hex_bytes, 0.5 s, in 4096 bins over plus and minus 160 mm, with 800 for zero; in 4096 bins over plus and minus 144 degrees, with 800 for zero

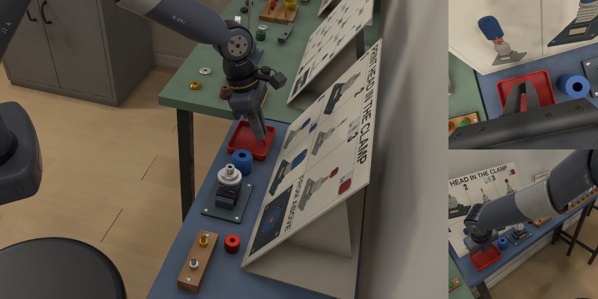R 100 596 751, 33 94 -10, -30 0 -95, 13. Camera 638, 2 65 76, 100 -3 0

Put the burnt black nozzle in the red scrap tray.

7FC7FC8097FA8047FEBAC
